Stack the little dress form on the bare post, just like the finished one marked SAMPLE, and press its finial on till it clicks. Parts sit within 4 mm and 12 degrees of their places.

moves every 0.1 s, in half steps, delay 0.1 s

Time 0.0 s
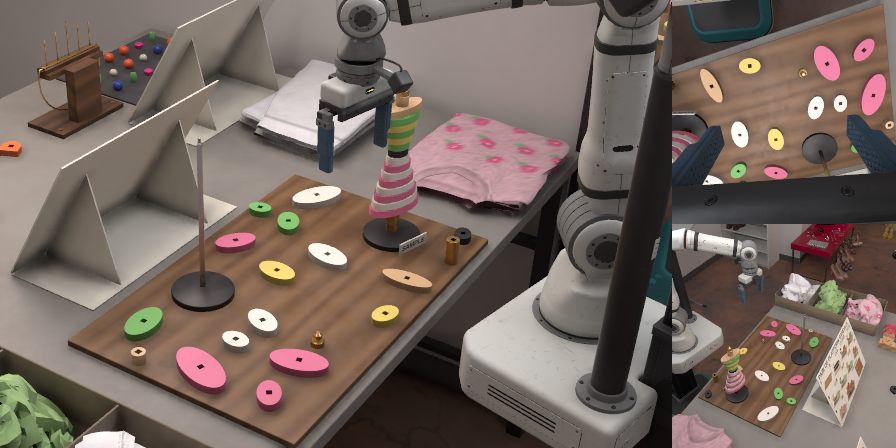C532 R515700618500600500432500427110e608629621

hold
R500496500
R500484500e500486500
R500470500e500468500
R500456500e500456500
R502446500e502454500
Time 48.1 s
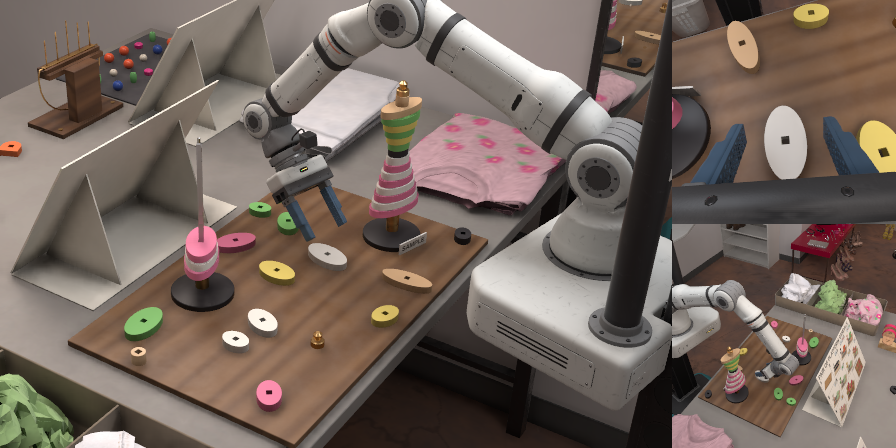C532 R508769674550571450429500430068e534660670

R500500500
hold
hold
hold
R504512496
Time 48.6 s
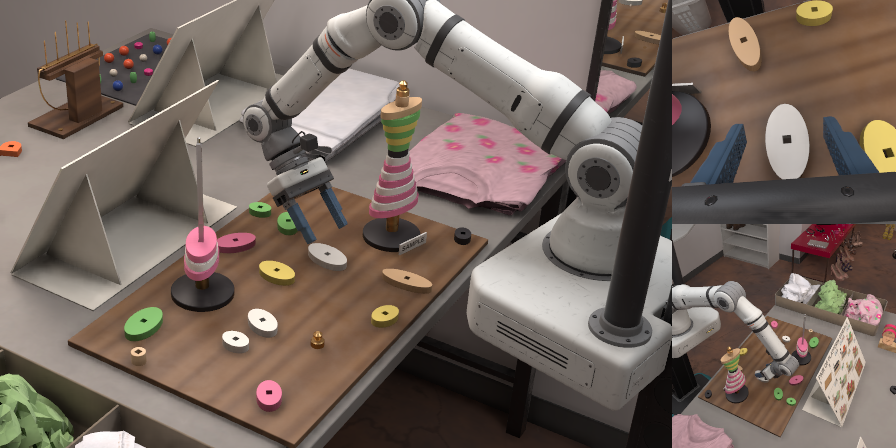C532 R508770675550571450430500429068e534661670

R507528491500498500500
R507544491
R503550494500498500500
R502538498
R502522500500500502460
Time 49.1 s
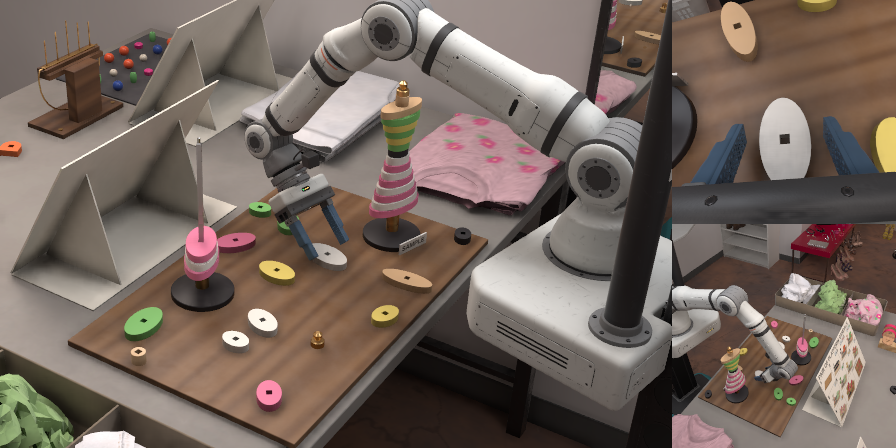C532 R509779673551570451430500428068e532666670

R500510500500500502460
R502506500500500500460
R500504500500500500460
R500502500500500500460
R500500498500500500460
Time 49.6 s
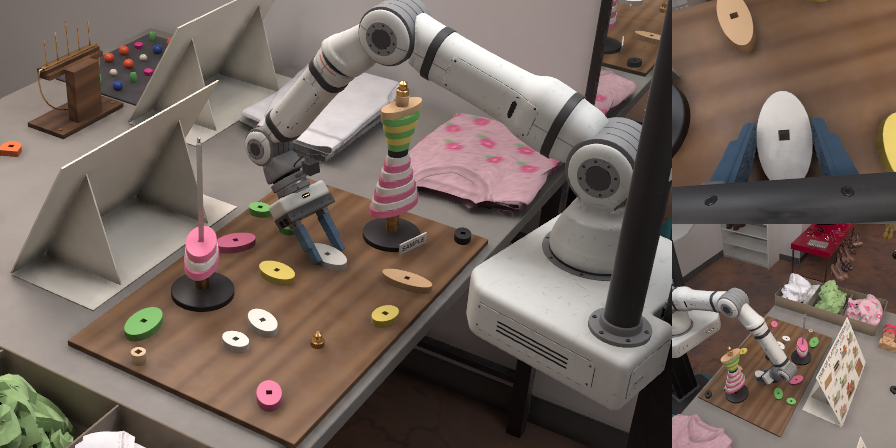C532 R509781673551571451430500428048e531668671

R500500498500500500490
R500500500500500500490
R502500500500500500490
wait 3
R500486500
R498466498
R489438493500506500500
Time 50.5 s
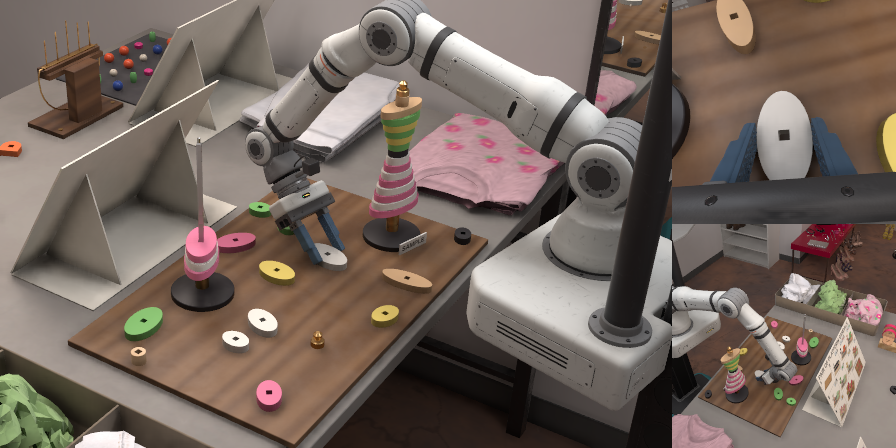C532 R509781673551571451430500428047e532668671

R478416486500512500500
R464406480500520500500
R453404475500526500500
R447406472498530500500
R446406470498532500500
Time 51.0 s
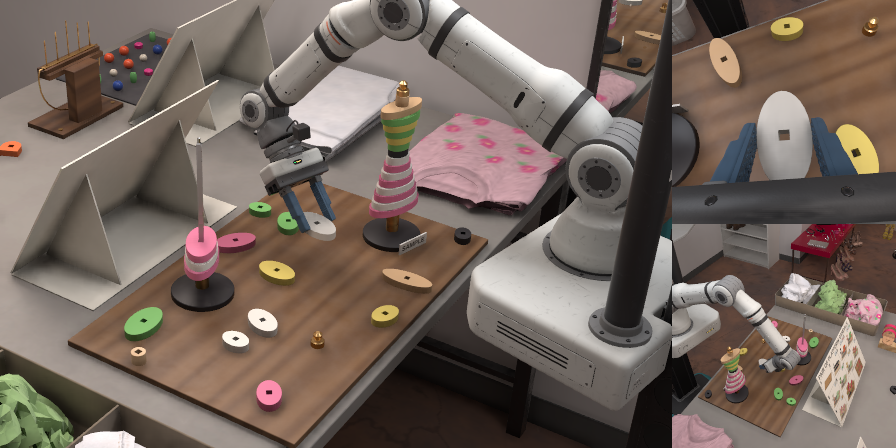C532 R502761669544571445422500438047e535655667

R448406469498530500500
R449404471500530500500
R449404473500530500500
R449404473498530500500
R447406472498530500500
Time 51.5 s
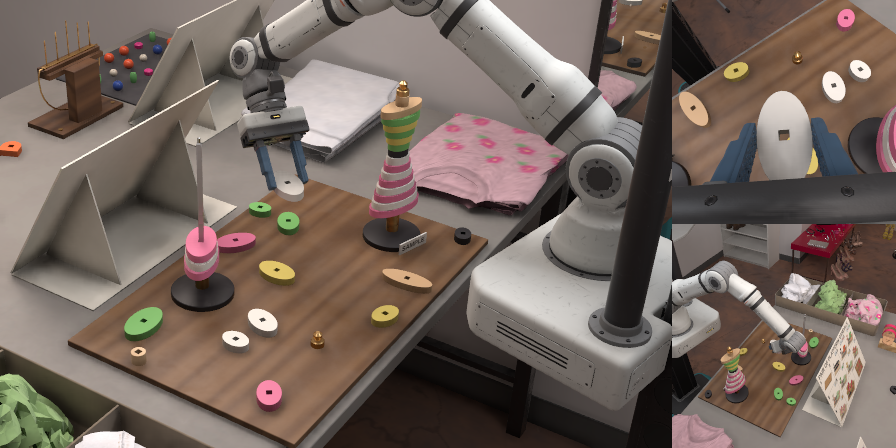C532 R489737662528571436408500461047e540643662

R446406470498530500500
R446406470500530500500
R449408473500528500500
R453416477500526500500
R459426478498524502500
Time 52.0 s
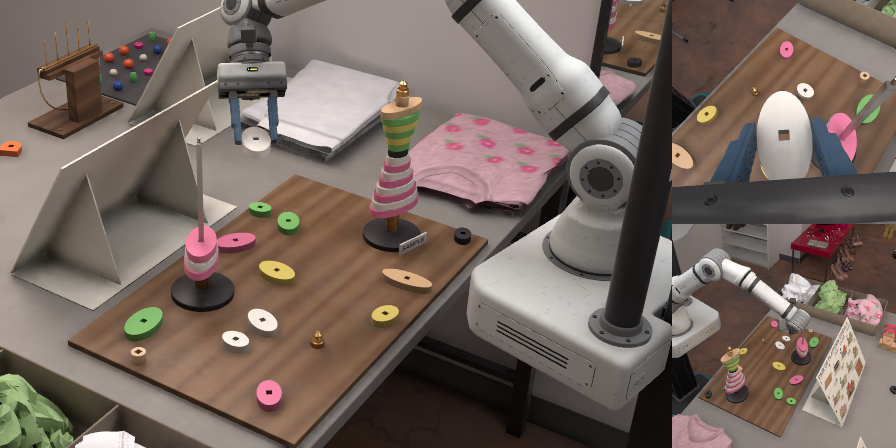C532 R475713655510571430401501486047e545633656

R472446483498518502500
R483466490500510500500
R492486497500504500500
hold
hold
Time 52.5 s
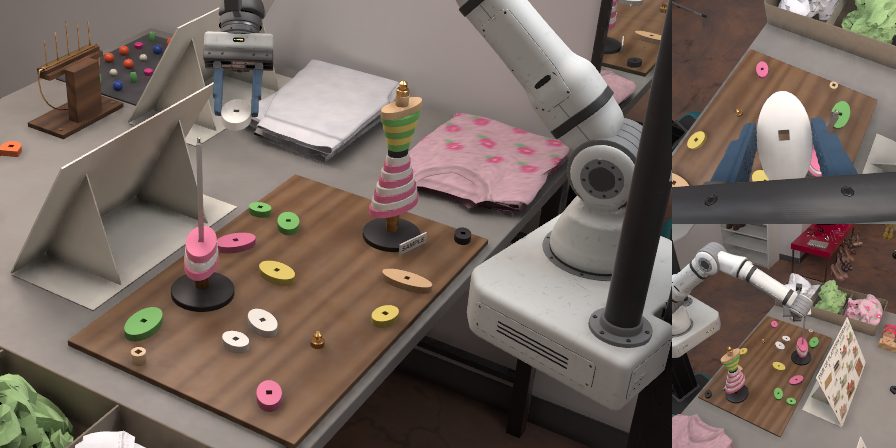C532 R468701651501571430400500499047e548630654

hold
R483500490500502500500
R466502480
R455506473
R455508475
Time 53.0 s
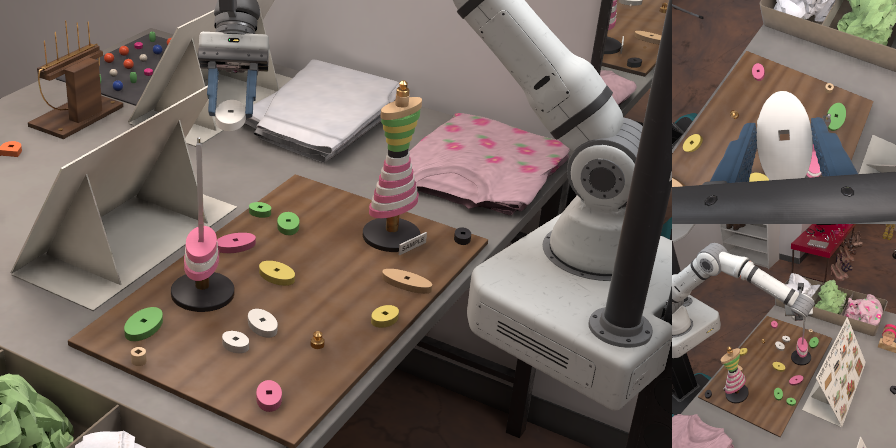C532 R465701650500571430400500500047e546631653

R459508478500502500500
R466510480
R474510483
R483510490
R491514495
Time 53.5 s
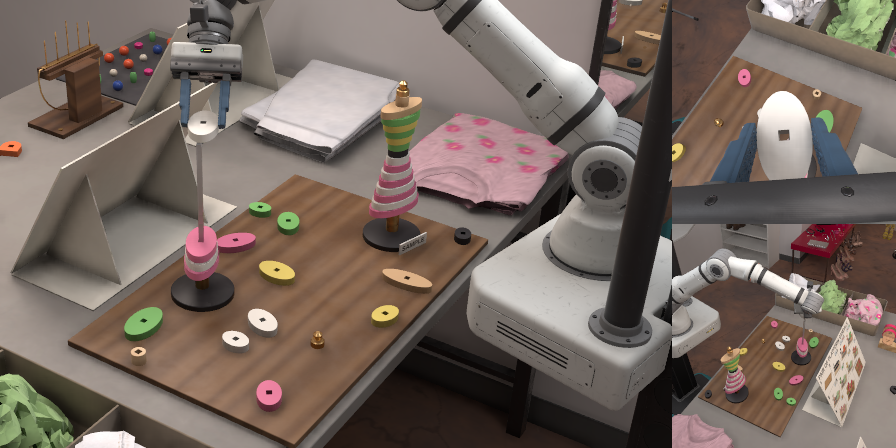C532 R455703644500571430400500500047e539638651

R498518498
R500520500500502500500
R500520500
R500524500
R500532500
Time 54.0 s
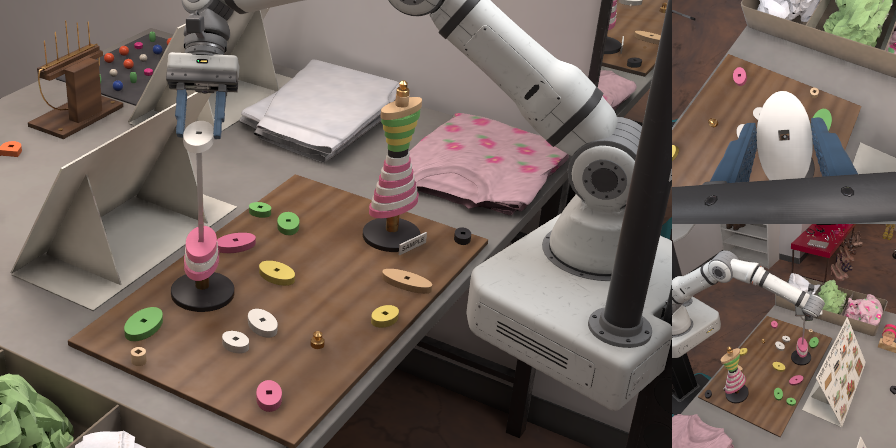C532 R454708644499571430400500502047e538639652

R500548500
R500564500
R500584500
R500600500
R500610500
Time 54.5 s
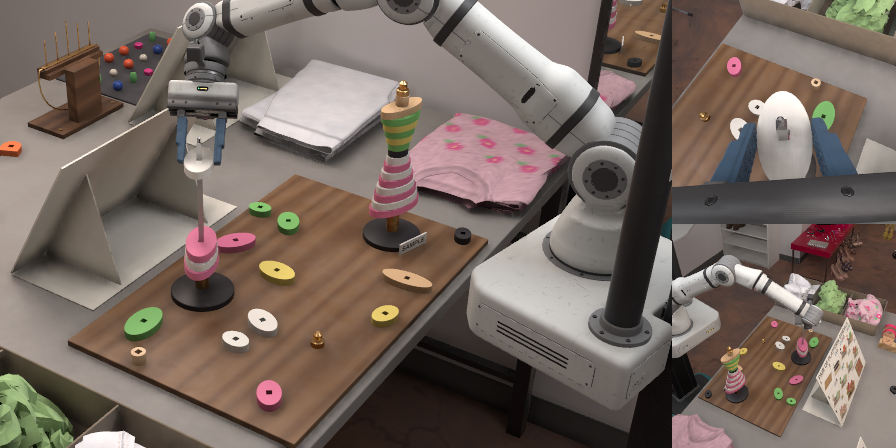C532 R454722643499571430400500501047e535644653

R498610502
R500600500
R500586502
R500562502
R500540502
